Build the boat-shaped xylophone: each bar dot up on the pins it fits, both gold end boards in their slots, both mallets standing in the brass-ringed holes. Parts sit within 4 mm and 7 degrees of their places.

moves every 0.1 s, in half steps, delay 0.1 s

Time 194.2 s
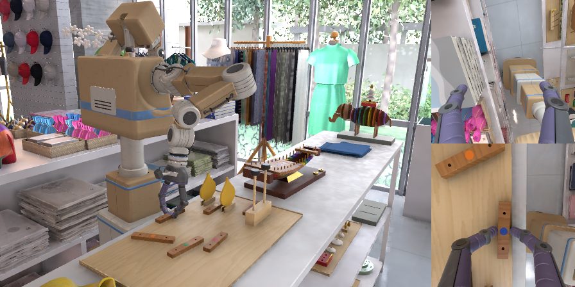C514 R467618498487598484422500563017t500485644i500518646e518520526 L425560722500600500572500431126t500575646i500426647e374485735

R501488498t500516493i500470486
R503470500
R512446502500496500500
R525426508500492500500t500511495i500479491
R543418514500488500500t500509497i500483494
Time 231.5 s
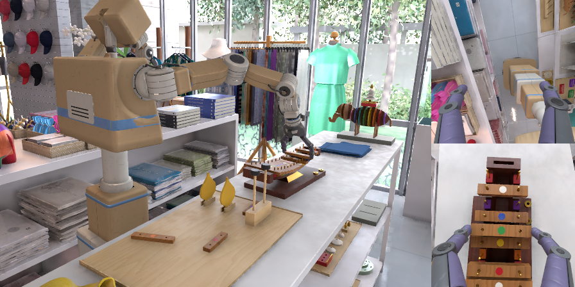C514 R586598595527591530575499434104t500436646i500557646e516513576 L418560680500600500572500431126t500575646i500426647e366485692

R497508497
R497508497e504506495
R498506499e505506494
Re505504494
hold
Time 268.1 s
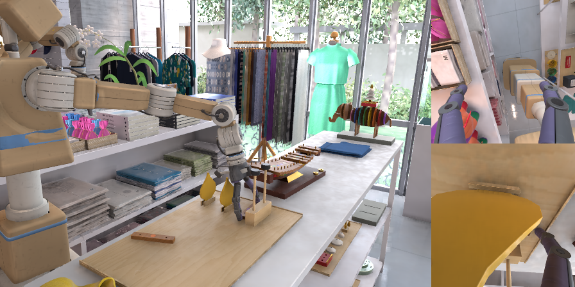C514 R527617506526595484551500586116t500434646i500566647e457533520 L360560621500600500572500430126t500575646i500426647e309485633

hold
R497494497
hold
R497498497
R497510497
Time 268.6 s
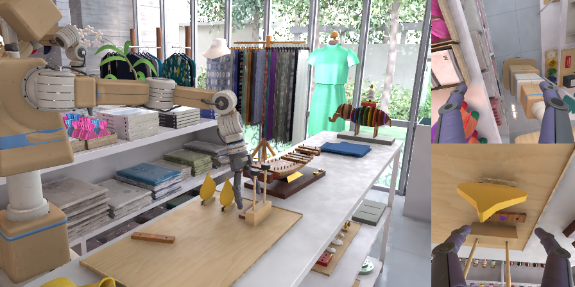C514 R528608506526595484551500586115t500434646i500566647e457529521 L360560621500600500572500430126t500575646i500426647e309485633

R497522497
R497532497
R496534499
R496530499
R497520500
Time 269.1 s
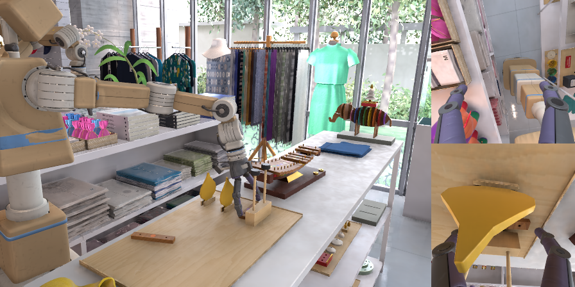C514 R527615506526595484551501586115t500434646i500566647e457533519 L360560621500600500572500430126t500575646i500426647e308485633

R497510497
hold
hold
hold
Rt500505500i500495500
hold
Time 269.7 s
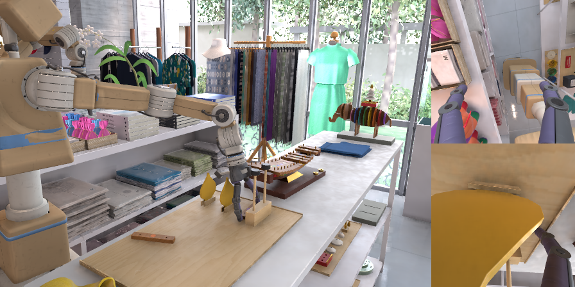C514 R528618506526595484551500586115t500434646i500566646e457535519 L360560621500600500572500430126t500575646i500426647e309485633

hold
Rt500505501i500493501
Ri500493501
Rt500499501i500492501
hold
Rt500499500i500492501
hold
Ri500493501
Ri500492501
hold
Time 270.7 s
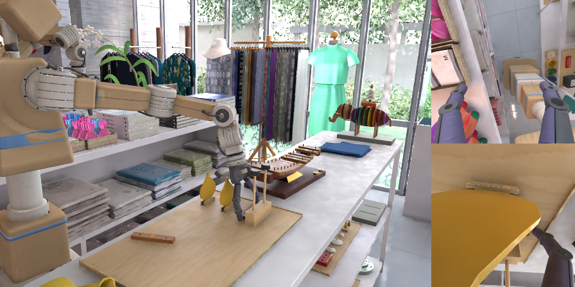C514 R528618506527595484551500586110t500434646i500561646e457535519 L360560621500600500572500430126t500575646i500426647e309485633

hold
Ri500497501
Rt500507501i500489502
Rt500513502i500481502
Rt500517502i500474501
Rt500515502i500475501
R495494496t500514501i500478500
R495476496t500515501i500477500e500480503
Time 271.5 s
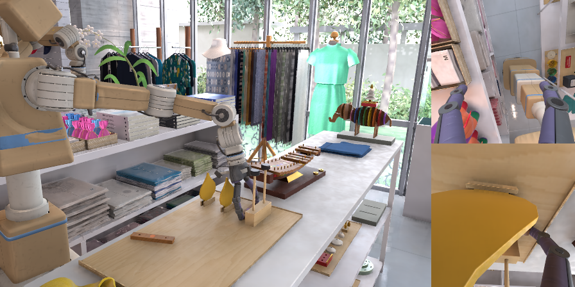C514 R528617506527595484551500586097t500440647i500554647e457535519 L360560621500600500572500430126t500575646i500426647e309485633

R497456497
R496440499500502500500
R488424498500508500500
R477410499500518500500
R468408497500528500500
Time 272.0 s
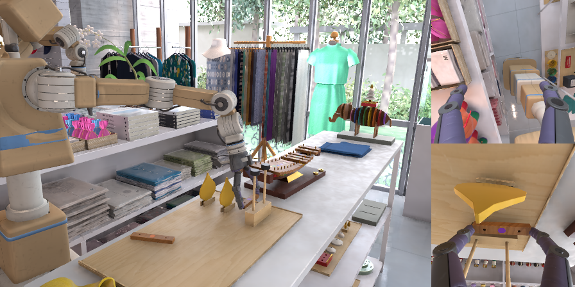C514 R527606506526595484553500585096t500441647i500554647e456527521 L360560621500600500572500430126t500575646i500426647e308485633

R463418495499534502500
R461424491499538502500
R466426488499542502500e489438501
R474428484500542500500e497432487
R482428478500542500500e506432474
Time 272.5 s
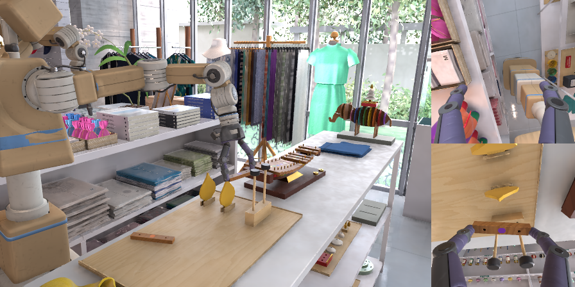C514 R519587505521595477574500568096t500441647i500554647e451513526 L360560621500600500572500430126t500575646i500426647e309485633

R492434472499540502500e513438462
R499446470499538502500e522450451
R505454465500540500500e527456442
R509464464500538500500e530466439
R510470469500530500500
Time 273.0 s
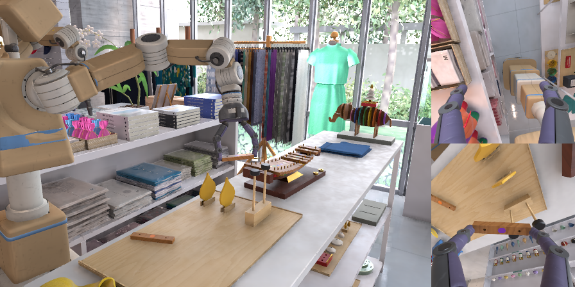C514 R517570497510595471594500533096t500441647i500554647e454498516 L360560621500600500572500430126t500575646i500426647e308485633

R508478478500520500500
R503486487500512500500
R498494493
hold
hold
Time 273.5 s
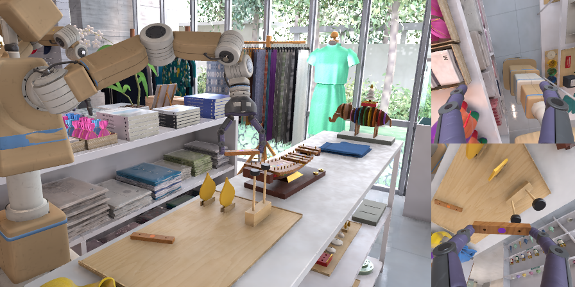C514 R520565493505595470599500516096t500441647i500554647e459494507 L360560621500600500572500430126t500575646i500426647e309485633

hold
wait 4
R496498499
B502500500
B506501500
B509502500
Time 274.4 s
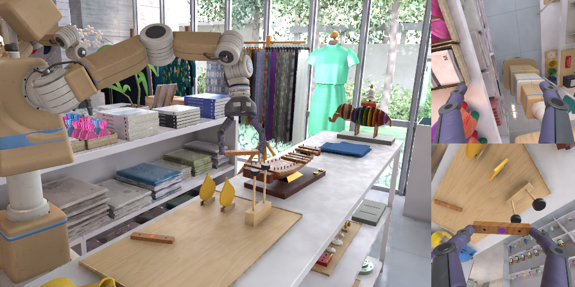C514 R520565493505595470599500516096t500441647i500554647e459494507 L361560621500600500572500430126t500575646i500426647e309485634

B512502500
B515503500
B518504500
B521504500
B524504499
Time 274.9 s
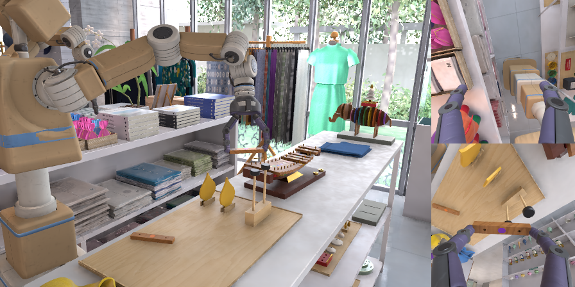C514 R524566499505595470599500516096t500441647i500554647e463494513 L365560628500600500572500430126t500575646i500426647e313485639

R496498499 B526505499
R496498499 B529505500
B531505500
B534506500
B536507499
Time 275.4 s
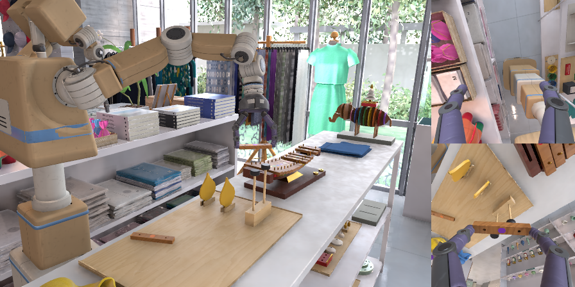C514 R532566512505595469599500516096t500441647i500554647e471494525 L374560640500600500572500430126t500575646i500426647e321485651

B538507499
B539507500
B540508500
B543508500
B545508499
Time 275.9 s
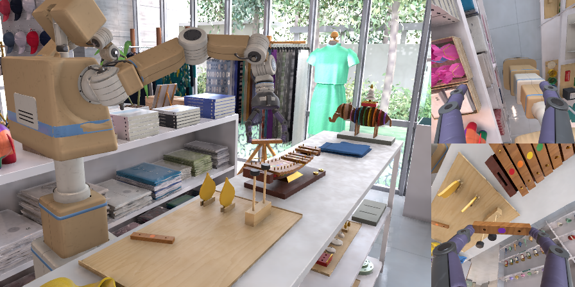C514 R544566528505595470599500516096t500441647i500554647e482494541 L385560657500600500572500430126t500575646i500426647e332485668

B545508499
B546509499
B547509500
B547509500
B547508500
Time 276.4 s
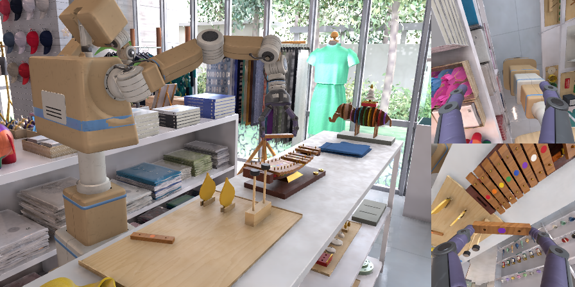C514 R557566549505595469599500516096t500441647i500554647e495494561 L399560678500600500572500430126t500575646i500426647e346485688

B546508499
B547509499
B547509500
B546508500
B545508500
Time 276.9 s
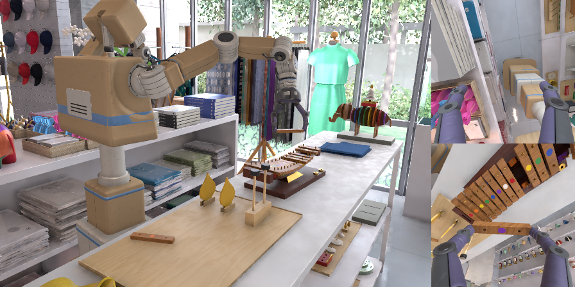C514 R571566569505595469599500516096t500441647i500554647e509494582 L413560698500600500571500430126t500575646i500426647e360485709

B544508499
B542508499
B541508499
B540508500
B537507500
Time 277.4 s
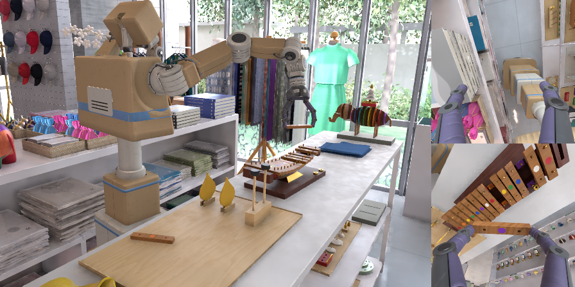C514 R584566588504595469599500515096t500441647i500554647e522494601 L426560717500600500571500430126t500575646i500426647e373485729

B537506500
B534506500
B531506500
B529505499
B526504499
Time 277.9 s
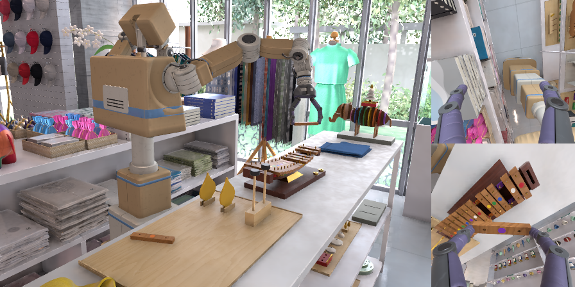C514 R594566602504595469599500515096t500441647i500554647e533494617 L436560732500600500571500430126t500575646i500426647e384485744

B524504500
B521504500
B518504500
B515503500
B513502500
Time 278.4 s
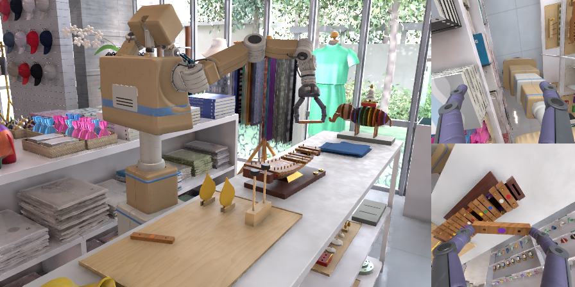C514 R601566612504595469599500515096t500441647i500554647e540494627 L443560742500600500571500430126t500575646i500426647e391485755

B509502500
B506502500
hold
hold
hold
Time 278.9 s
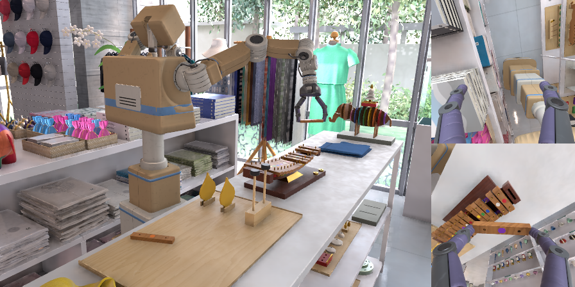C514 R603566616504595469599500515096t500441647i500554647e542494631 L445560746500600500571500430126t500575646i500426647e393485758

hold
hold
hold
R489496501500506500500
R483498502500514500500
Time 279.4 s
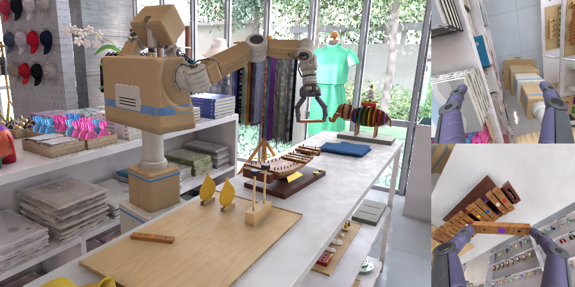C514 R603566615504595469599500515096t500441647i500554647e542494630 L445560745500600500571500430126t500575646i500426647e393485758

R473500504500522500500
R469502503500528500500
R466508503500532500500
R467516499500536500500
R473524496500538500500
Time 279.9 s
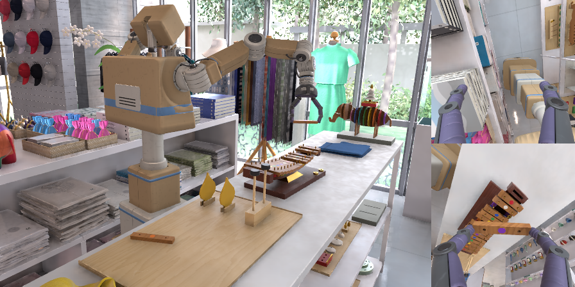C514 R596567616497595469600500491096t500441647i500554647e540493632 L445560745500600500571500430126t500575646i500426647e393485758

R479528491500538500500
R486534483500538500500
R491540477500538500500
R499544473500538500500
R504544470500536500500
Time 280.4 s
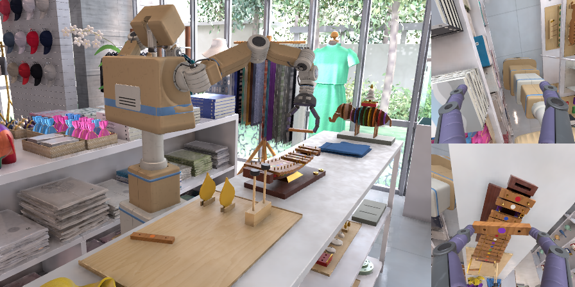C514 R593577613486595472590500457096t500441647i500554647e543495629 L445560745500600500571500430126t500575646i500426647e393485758

R508546468500532500500
R507548469500530500500
R504542480501520498500
R500534490501510498500
R497518497
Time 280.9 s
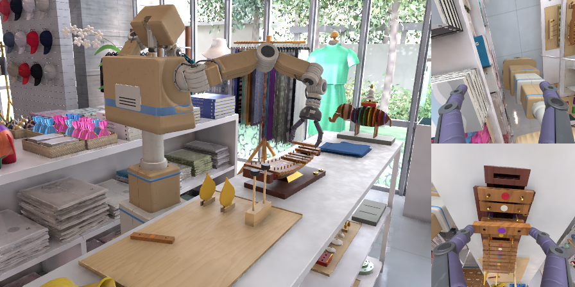C514 R595590606479595476577501436096t500441647i500554647e551503618 L445560745500600500571500430126t500575646i500426647e393485758

R496504499
hold
hold
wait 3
R497494500
hold
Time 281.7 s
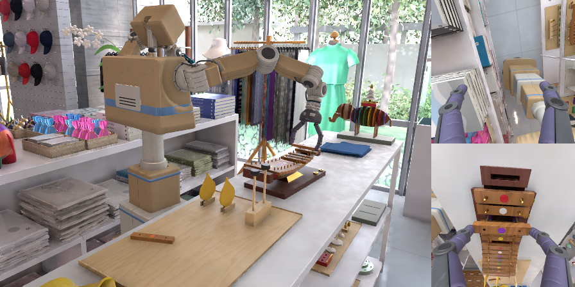C514 R595591606480595477577501436096t500441647i500554647e551505618 L445560745500600500571500430126t500575646i500426647e393485758

hold
hold
R494500501
R494504501500502497500
R496506502
R496504499
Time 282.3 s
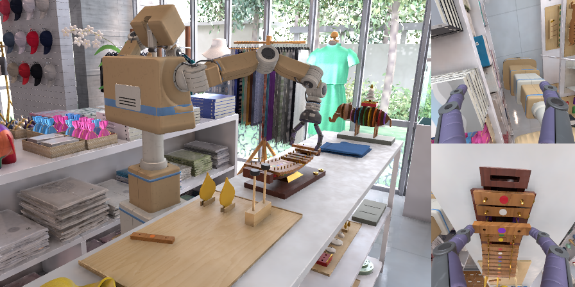C514 R595592606480595477576500435096t500441647i500554647e551505619 L445560745500600500571500430126t500575646i500426647e393485758

R496502499
R496502499
R496504499
R496504499
R496504499
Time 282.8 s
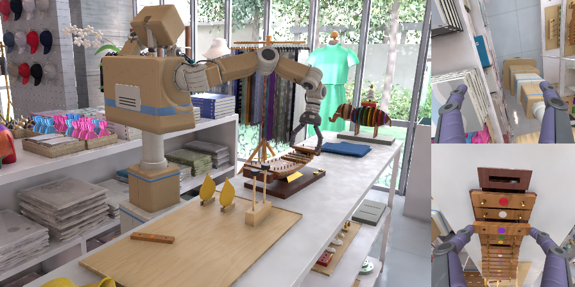C514 R595594606480595477576500435096t500441647i500554647e551507619 L445560745500600500571500430126t500575646i500426647e393485758

R496506499
R496508499
R496508499
R496508502
R496508502
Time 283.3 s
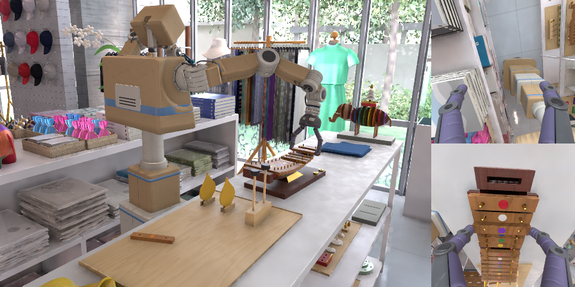C514 R595597606480595477576500435096t500441647i500554647e552508619 L445560745500600500571500430126t500575646i500426647e393485758

R496508499
R496506499
hold
hold
hold
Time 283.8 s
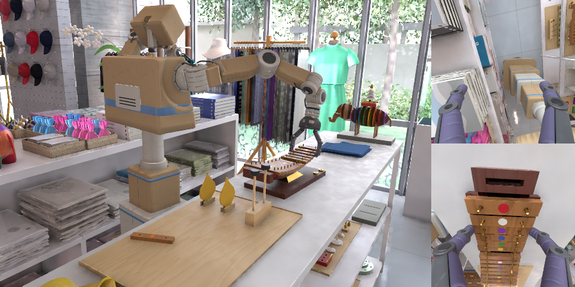C514 R595599606480595477576500435096t500441647i500554647e552510619 L445560745500600500571500430126t500575646i500426647e393485758

R497496500
Re505516491
Re506524487
Re508530484
Re508528481
hold
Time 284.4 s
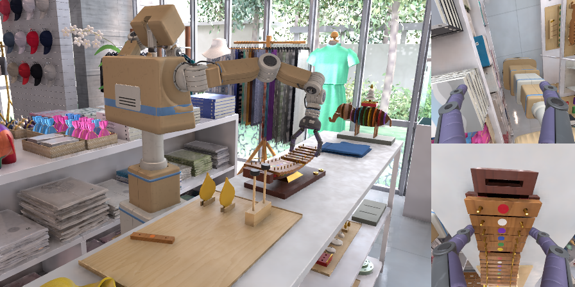C514 R595599606480595477576500435096t500441647i500554647e553514617 L445560745500600500571500430126t500575646i500426647e393485758

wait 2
Rt500507501i500489501
R494498501t500499500i500499500
Rt500498500i500502500
R494492501t500496500i500504500
R494476501t500491499i500512500
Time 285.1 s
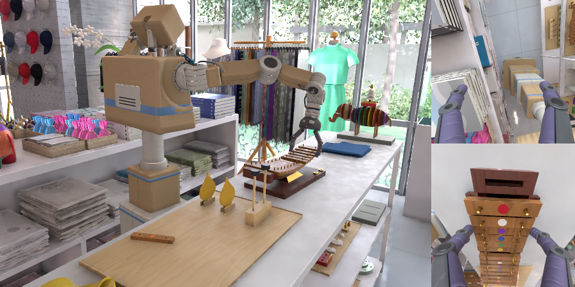C514 R595599607480595477576500435101t500438647i500556647e554516616 L445560745500600500571500430126t500575646i500426647e393485758

R493458496t500485499i500519500
R485440487501506498500t500492500i500515499
R475430477504514498500t500495500e485438506
R462448461505524497500i500501500e480438515
R451474449504534495500e479452519
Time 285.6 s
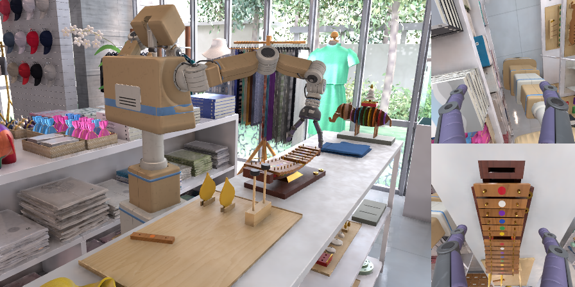C514 R593587604480596480572500430126t500425646i500574646e552506618 L445560745500600500571500430126t500575646i500426647e393485758

R446490443504538493500e483470520
R446494440505538491500t500501500
R448494441505538491500
R446494443505538491500
R448494444504536493500
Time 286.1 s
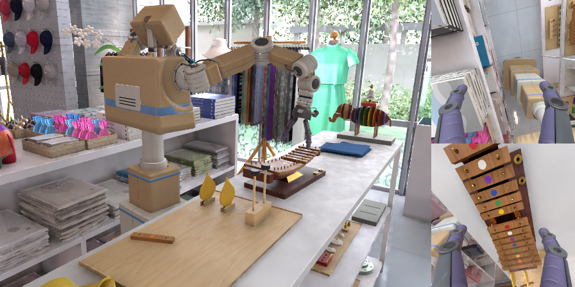C514 R580585589483598491544500410126t500426646i500574647e547497622 L445560745500600500571500430126t500575646i500426647e393485758

R446494443502538491500
R446494443502538491500
R446494443502538491500
R446496443500538490500e500484472
R448496444500538490500
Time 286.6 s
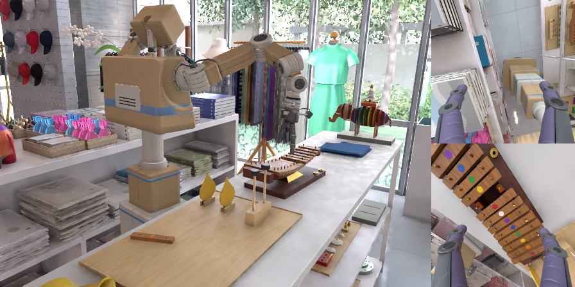C514 R567584574490599499511500401126t500426646i500574647e547494618 L445560745500600500571500430126t500575646i500426647e393485758

R448494444499536492500
R448494444498536490500
R448494444498538490500
R448494444498538490500
R451494446496534492500
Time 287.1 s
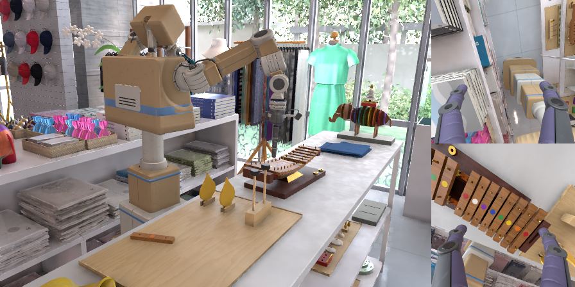C514 R554583559499600501477500403126t500426646i500574647e547490608 L445560745500600500571500430126t500575646i500426647e394485758

R456496453496530492500
R466496466497524495500
R475496477498516496500
R486496489498508499500
hold
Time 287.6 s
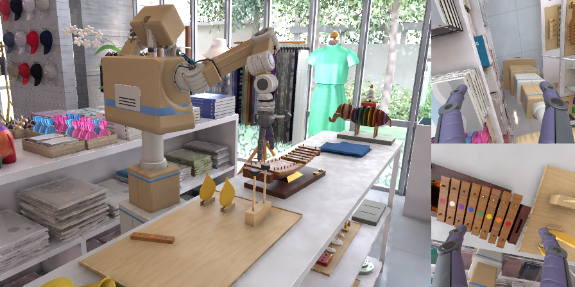C514 R546583550505600498457500410126t500426646i500574647e548489599 L445560745500600500571500430126t500575646i500426647e394485758

hold
hold
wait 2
R498496499
hold
hold
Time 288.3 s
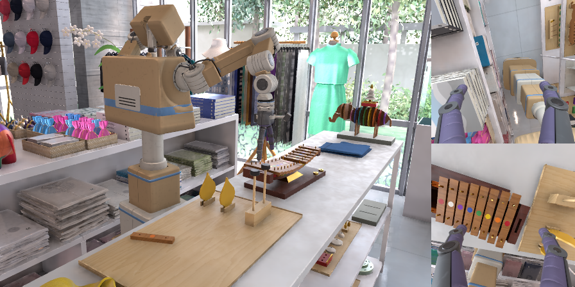C514 R546583550504600498456500410126t500426646i500574647e548489599 L445560745500600500571500430126t500575646i500426647e394485758

R497498500
hold
B496499500
B484495500
B469490500
B457486500
B453485500
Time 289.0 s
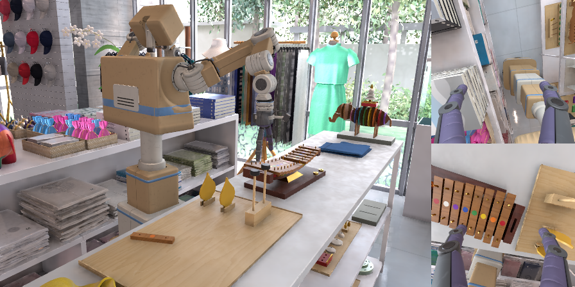C514 R544583547504600497456499410126t500426646i500574647e545489592 L444560743500600499571500430126t500575646i500426647e390485752

B458487500
B471491499
B485496499
B487498500
B475498500
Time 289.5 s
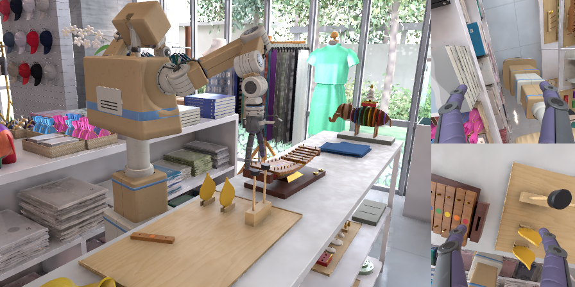C514 R533583526505600498456500410126t500426646i500574647e536489577 L433559722500600500571500430126t500575646i500426647e382485736

B460497500
B453497500
B453497500
B463497500
B479498500
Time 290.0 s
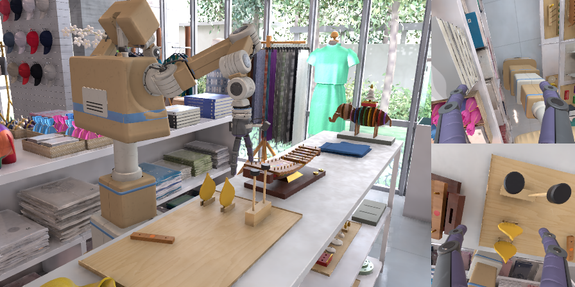C514 R522583513505600498456500410126t500426646i500574647e523489561 L422559709500600500571500430126t500575646i500426647e369485721

hold
hold
hold
hold
hold
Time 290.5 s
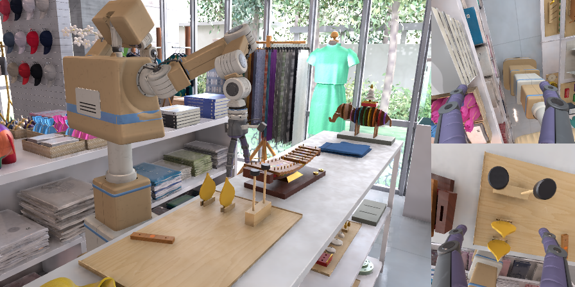C514 R519583509504600497456499410126t500426646i500574647e520489558 L418560705500600500571500430126t500575646i500426647e366485717

hold
hold
R497496500
R489496491498506499500 L497498500
R481494479498512496500
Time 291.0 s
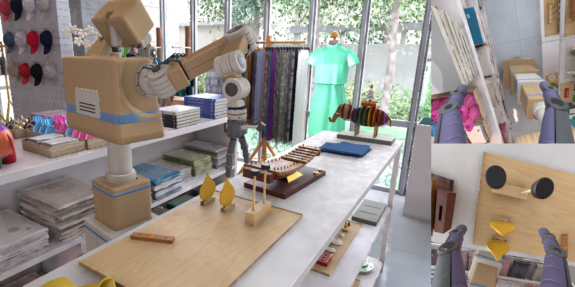C514 R518583508504600498456500410126t500426646i500574647e520489557 L418560704500600500571500430126t500575646i500426647e366485717

R471492466497520495500
R465490458497526495500
R458492450495532493500
R454496446494534492500
R451500446494536492500
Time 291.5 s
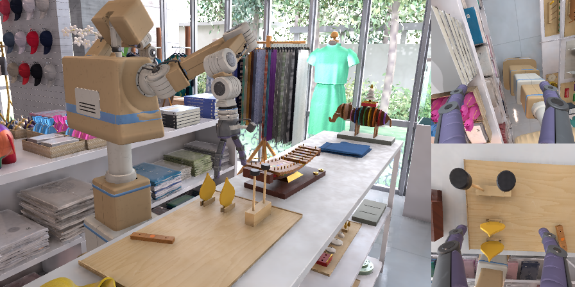C514 R511582499508599494439500420126t500426646i500574647e519489549 L418559704500600500571500430126t500575646i500426647e366485717

R451502446492536494500
R448504447492536494500
R447508451492536494500
R446514455491536495500
R442518457488536495500
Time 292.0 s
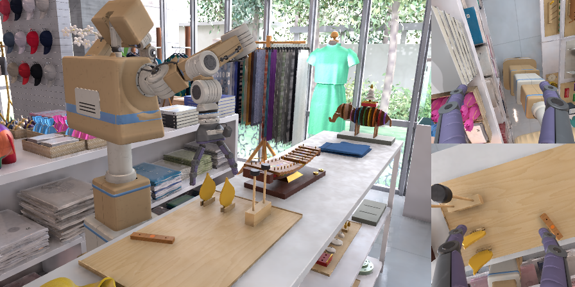C514 R500583486511598486419500441126t500426646i500574647e517491535 L418560704500600500571500430126t500575646i500426647e366485717

R441520462490534497500
R438524462490536497500
R440526463490534497500
R437528466490534497500
R433530471488536498500
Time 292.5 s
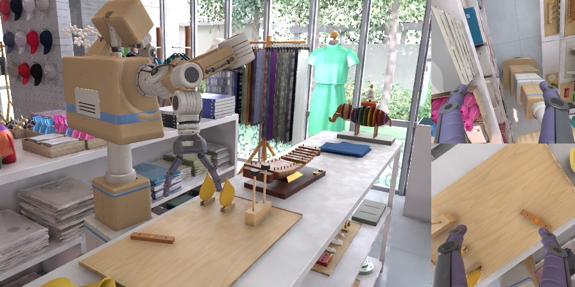C514 R485589475508596474404500471126t500426646i500574647e515499523 L418560704500600500571500430126t500575646i500426647e366485717

R434532474488536498500
R432532475490536500500
R434532474490534500500
R438536477492532501500
R444538483492528501500
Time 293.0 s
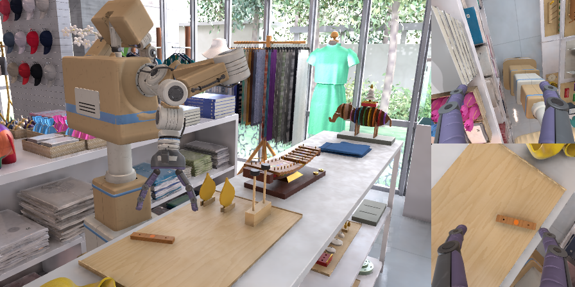C514 R467599467498593464400500506126t500426646i500574647e511510512 L418560704500600500571500430126t500575646i500426647e366485717

R461536488493518502500
R478532495496510502500
R491518498
hold
hold
